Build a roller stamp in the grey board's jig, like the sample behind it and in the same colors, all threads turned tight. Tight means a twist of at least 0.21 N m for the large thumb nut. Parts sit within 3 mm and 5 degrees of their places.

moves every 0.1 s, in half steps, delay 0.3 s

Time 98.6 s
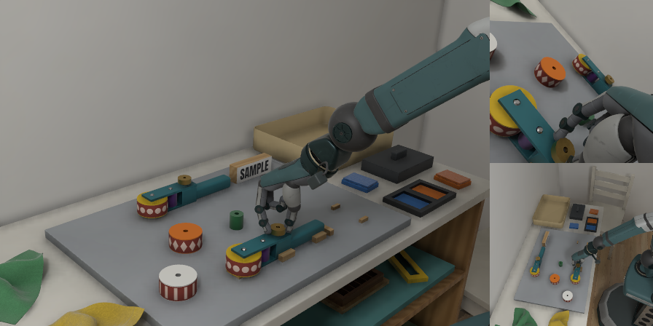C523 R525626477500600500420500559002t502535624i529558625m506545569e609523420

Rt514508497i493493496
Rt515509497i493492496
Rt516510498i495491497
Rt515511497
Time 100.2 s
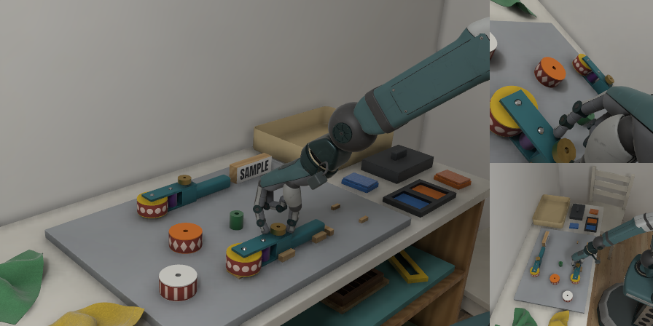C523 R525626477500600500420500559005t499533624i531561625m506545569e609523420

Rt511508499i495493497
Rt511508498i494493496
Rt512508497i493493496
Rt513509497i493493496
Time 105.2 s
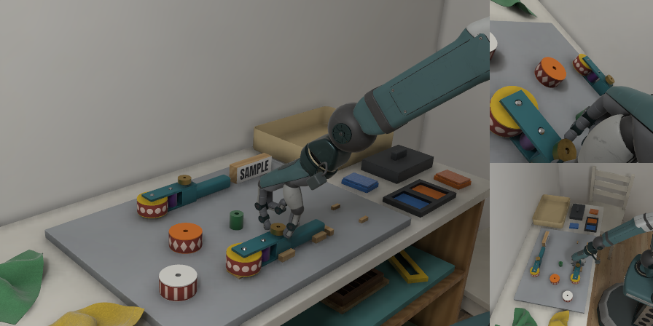C523 R524626477500600500420500559014t515526624i515567626m507543574e608524420

Rt500509498i501490497m500500497
Rt501511497i502488497
Rm500500497
Rt501511497i502488497m500500497
Rm500500497
Rm500500497
Rt500507499i500492498m500500497
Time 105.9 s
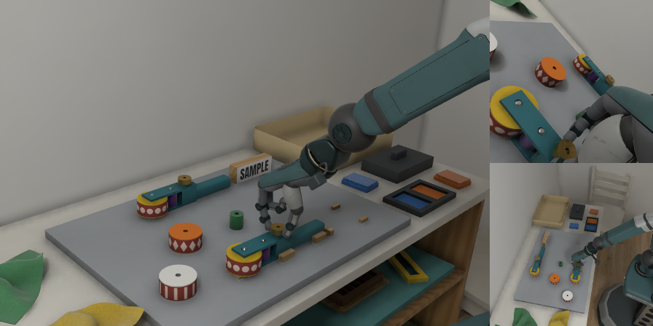C523 R524626477500600500420500559011t516528624i516565625m507543571e608524420

Rt500504499i500495498m500500497
Rm500501498
Ri501494499
hold
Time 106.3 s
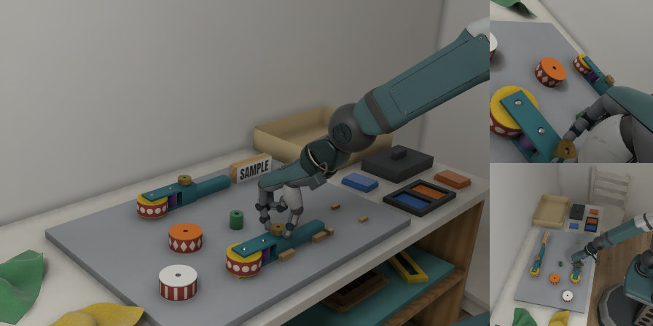C523 R524626477500600500420500559011t516528624i516565626m507544567e608524420

hold
Rt501510498i501490498m500500501
Rt500500499i500500499m500500502
Rt500495500i500505500m500500503
Rt495496500i504504500m500500503
Rt489499500i510501500
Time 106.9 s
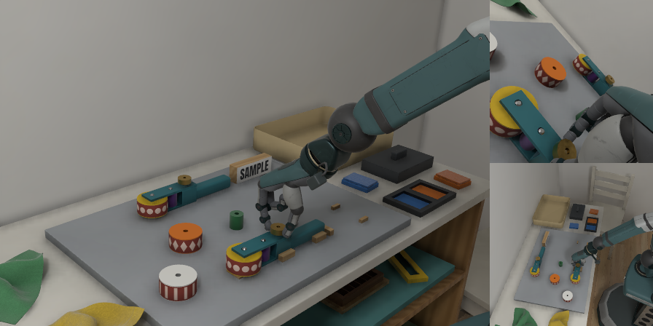C523 R524626477500600500420500559012t516527624i515565626m507544565e608524420

Rt485504500i515496500m500500502
Rt486507500i513493500m500500502
Rt493509500i506492499
Rt502511500i498490499
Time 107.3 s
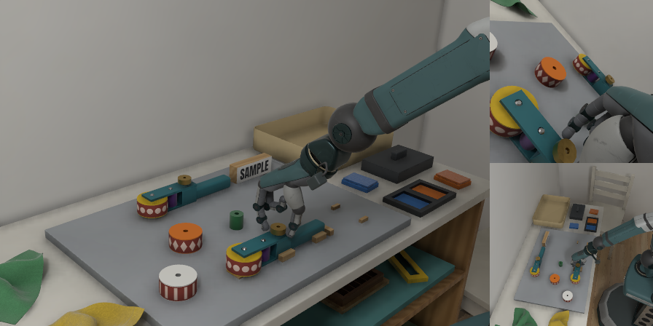C523 R524626477500600500420500559017t508524624i523568626m507544569e608524420

Rt509512499i494488497m500500501
Rt511508500i494491498
hold
Rt511506499i495494498m500500501
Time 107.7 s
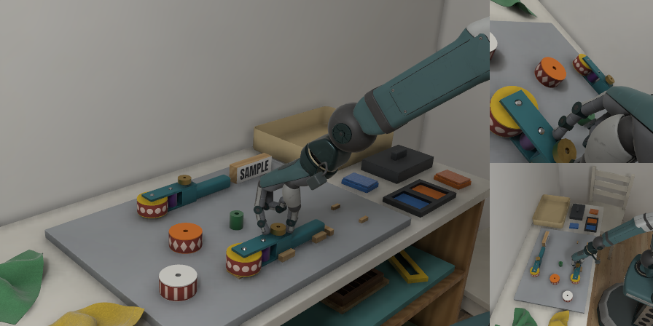C523 R525626477500600500420500559003t499533624i530558625m507544570e608524420

Ri494494497
R501500502t512507498i493494497
Rt512507497i493494496
Rt513508497i493493497
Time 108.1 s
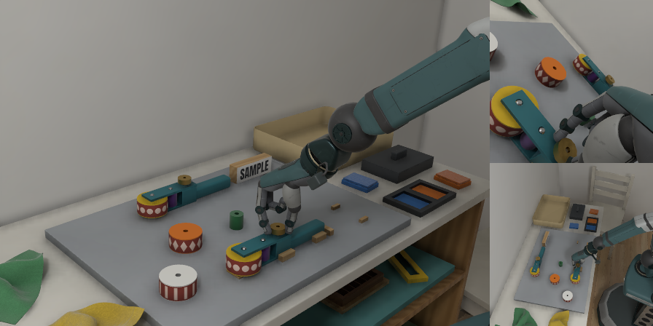C523 R524626477500600500420500559004t503532624i528558625m507544571e608524420

Rt513509497i494492497
Rt513510497
Rt510498500i496503500
Rt509497500i497505500
